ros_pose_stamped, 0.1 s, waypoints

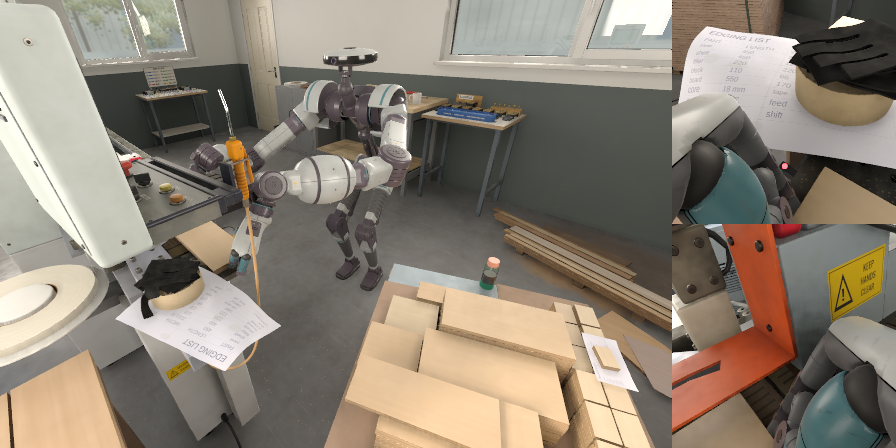R 973 -257 913, 56 35 -75, 50 -86 -3, 0, tips 30 53 100, 27 51 150, 8 55 93. L 1063 219 916, 20 -44 -88, -75 -65 15, 0, tips 29 -54 100, 27 -51 150, 9 -55 93. Base. Camera 1434 854 1461, -69 -50 -52, -58 82 -3
right_pose: {position: {x: 0.9731, y: -0.2568, z: 0.9132}, orientation: {x: -0.904, y: -0.239, z: -0.339, w: 0.105}}
right_gripper: {position: 0.0000}
right_thumb: {thumb_x: 0.0299, thumb_y: 0.0533, thumb_z: 0.1002}
right_index: {index_x: 0.0274, index_y: 0.0510, index_z: 0.1503}
right_middle: {middle_x: 0.0083, middle_y: 0.0547, middle_z: 0.0934}
left_pose: {position: {x: 1.0628, y: 0.2193, z: 0.9159}, orientation: {x: 0.889, y: -0.386, z: 0.182, w: 0.166}}
left_gripper: {position: 0.0000}
left_thumb: {thumb_x: 0.0291, thumb_y: -0.0537, thumb_z: 0.1000}
left_index: {index_x: 0.0273, index_y: -0.0514, index_z: 0.1504}
left_middle: {middle_x: 0.0089, middle_y: -0.0546, middle_z: 0.0934}
base: {forward: 0.0000, left: 0.0000, turn_left: 0.000}

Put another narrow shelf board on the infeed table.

right_pose: {position: {x: 0.9726, y: -0.2596, z: 0.9152}, orientation: {x: -0.901, y: -0.242, z: -0.344, w: 0.107}}
right_thumb: {thumb_x: 0.0293, thumb_y: 0.0540, thumb_z: 0.0999}
right_index: {index_x: 0.0343, index_y: 0.0266, index_z: 0.1345}
right_middle: {middle_x: 0.0085, middle_y: 0.0537, middle_z: 0.0940}
left_pose: {position: {x: 1.0570, y: 0.2275, z: 0.9359}, orientation: {x: 0.884, y: -0.395, z: 0.188, w: 0.168}}
left_thumb: {thumb_x: 0.0293, thumb_y: -0.0549, thumb_z: 0.0997}
left_index: {index_x: 0.0327, index_y: -0.0247, index_z: 0.1332}
left_middle: {middle_x: 0.0089, middle_y: -0.0539, middle_z: 0.0942}
base: {forward: 0.0002, left: -0.0003, turn_left: -0.001}
